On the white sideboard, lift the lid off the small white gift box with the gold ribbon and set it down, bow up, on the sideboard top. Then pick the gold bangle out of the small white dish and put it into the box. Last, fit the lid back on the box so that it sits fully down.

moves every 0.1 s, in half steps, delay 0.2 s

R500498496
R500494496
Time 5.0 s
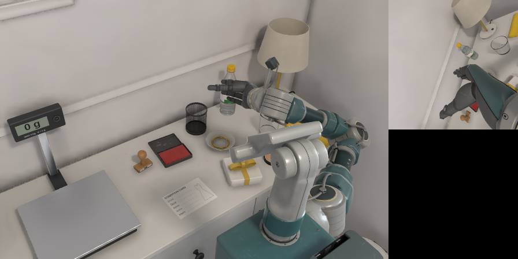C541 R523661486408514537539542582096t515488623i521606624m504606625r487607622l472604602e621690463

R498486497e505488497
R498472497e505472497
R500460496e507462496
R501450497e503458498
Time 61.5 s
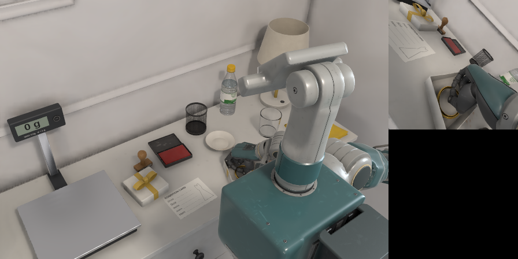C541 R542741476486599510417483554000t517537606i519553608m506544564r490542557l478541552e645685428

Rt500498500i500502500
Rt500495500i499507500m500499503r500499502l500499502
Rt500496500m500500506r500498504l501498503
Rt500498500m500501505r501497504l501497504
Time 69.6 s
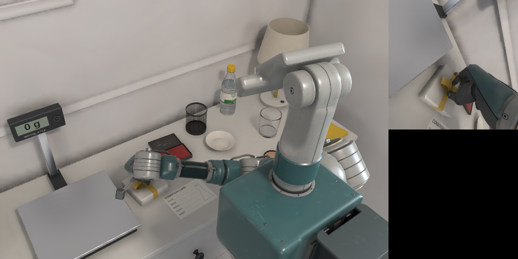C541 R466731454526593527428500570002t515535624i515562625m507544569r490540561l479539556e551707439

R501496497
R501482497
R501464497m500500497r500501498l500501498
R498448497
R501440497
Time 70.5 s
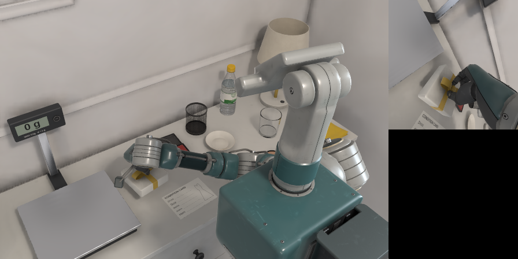C541 R468717455526593527429500570002t515536624i515562625m507544563r490541557l479541551e548703441

R590496520502518499500e576438587
R587498520500518500500e581400605
R590500525499520498500e580404585
R592500521499520498500e579424557
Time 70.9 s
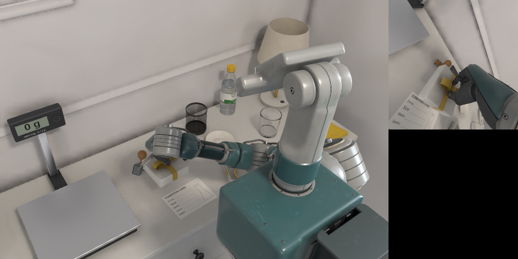C541 R485712458529593524438499578003t515536624i515562625m507545562r490543556l478542551e560697452

R596498519499520498500e583440540
R597498520499520498500e589454527
R598498522500520500500e590464513
R598498522500520500500e593474502
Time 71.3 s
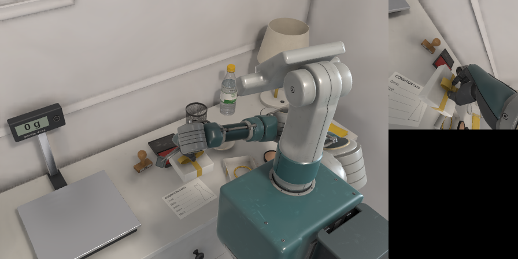C541 R506712463532593520450499586003t515536624i515562625m507545562r490543556l478542551e578680466

R595500522499520498500e593480495
R595500522499520498500e593480488
R587500520500518500500
R576506517500516500500
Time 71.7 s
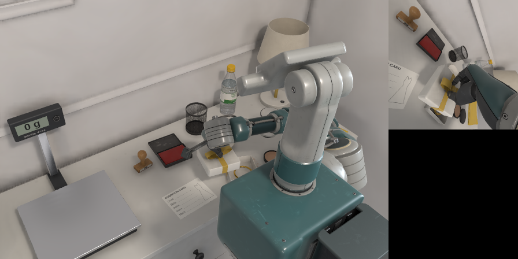C541 R528712468535593514463500593003t515536624i515562625m507545562r490543556l478542551e598674466

R554516512502512499500
R525526503
R506522499
R499510498499500498500
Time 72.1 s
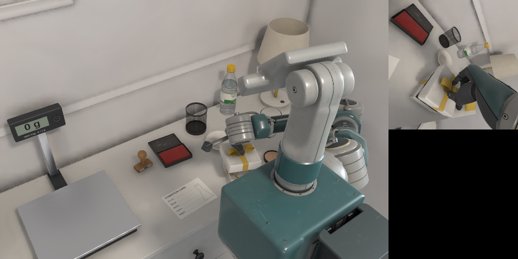C541 R544714472536593510474500597003t515536624i515562625m507545562r490543556l478542551e614671462

hold
hold
R500498496
R498504492507502496500
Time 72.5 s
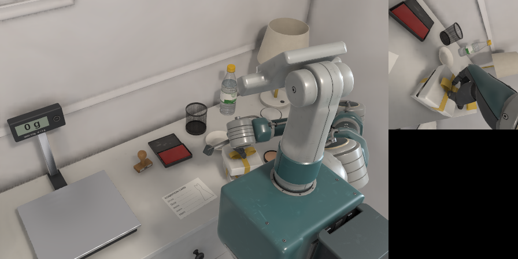C541 R545717473537592510475500597003t515536624i515562625m507545562r490543556l478542551e615672462

R492510486512502493500e477508509
R487514482514500492500e463486520
R491514485514500492500e460464527
R498514492e478468518
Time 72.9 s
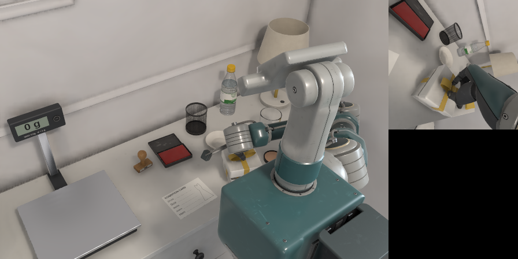C541 R544719471540591514475496597003t515536624i515562625m507545562r490543556l478542551e612673463

R501512497e496488505
R502510499e502500499
R502506499
R501502502
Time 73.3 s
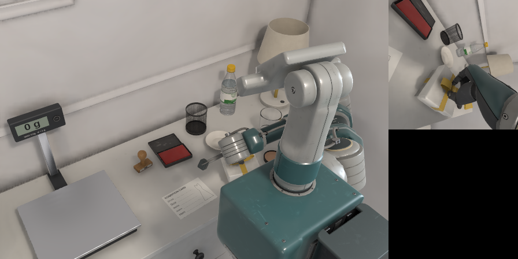C541 R544722470543589518475492597003t515536624i515562625m507545562r490543556l478542551e606668466

R502500503
R505498504
R505498504
R505500504498500504500
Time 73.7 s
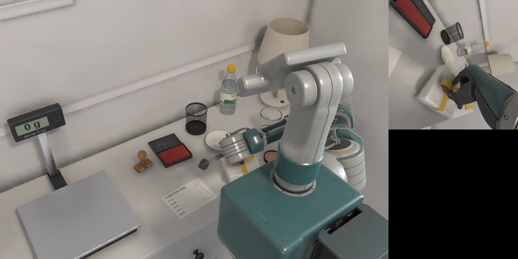C541 R544722471543589518475492597003t515536624i515562625m507545562r490543556l478542551e607668466

R502504503494500506500
R504506502490500506500
R503506501488500507500
R500508500491500505500
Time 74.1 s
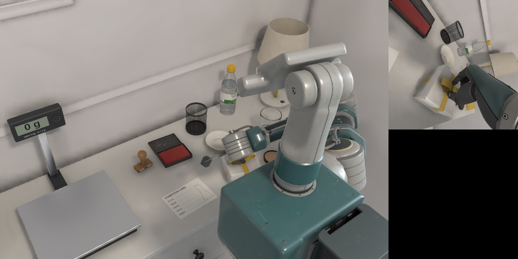C541 R545723473540590515476494597003t515535624i515562625m507545562r490543556l478542551e610667465

R500510500493500504500t502509497
hold
hold
hold
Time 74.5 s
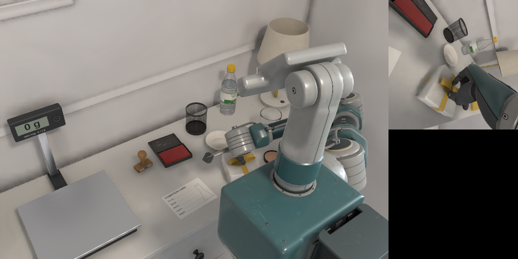C541 R545725473537593509476500597003t515535624i515562625m507545562r490543556l478542551e613666464

R500500496
R501506497
R499510498
R499510498
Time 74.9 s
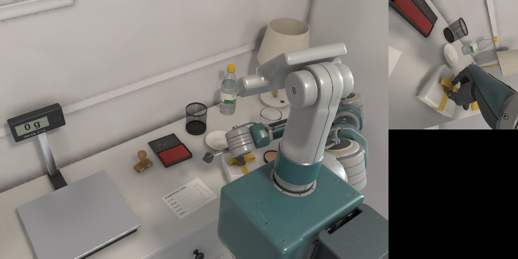C541 R545725473536593509476500597003t515535624i515562625m507545562r490543556l478542551e614666464

R498510497
R498510497
R500510496
R501510497
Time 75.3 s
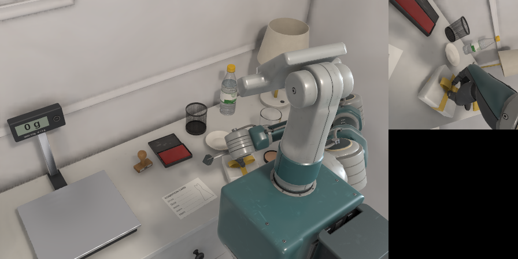C541 R545728473536593509476500597003t515535624i515562625m507545562r490543556l478542551e613667464

R499510498
R499510498
R499498498
R501498497
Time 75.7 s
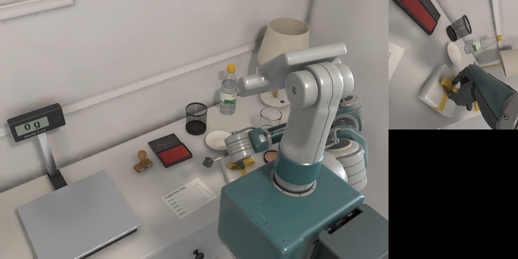C541 R545730473536593509476500597003t515535624i515562625m507545562r490543556l478542551e613668464

hold
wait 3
Rt501509498
Rt501504499i501496499
Rt500499500i500501500
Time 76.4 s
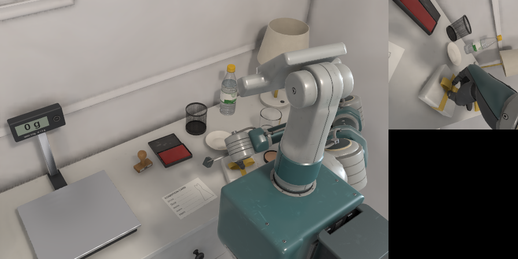C541 R545730473536593509476500597003t515535624i515562625m507545562r490543556l478542551e613668464

hold
Rt500498500i500502500
Rt500498500i500502500
Rt500497500i500503500
Rt500488500i499509500m500499505r500499502l500500502
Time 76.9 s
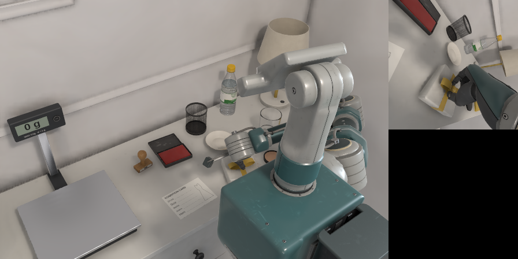C541 R545730473536593509476500597006t515533624i515564625m507545562r490543556l478542551e613668464

Rt501486500i500507500m500499506r500498506l501498505
Rt501486500m500500506r500499505l501497505
Rt501491500m499500506r500499503l501498505
Rm499500505r500498503l500500503
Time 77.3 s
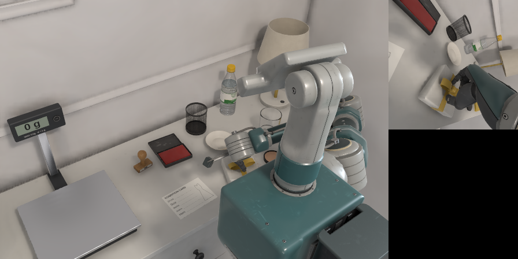C541 R545730473536593509476500597021t515522624i515572625m507544567r490541560l478541554e613668464

Rm500499504r500498503l500500502
R498486497t500499500m500500502r500499503l500500502
R498466497t500497500i500503500m500500502
R501450497i500507500m500500501
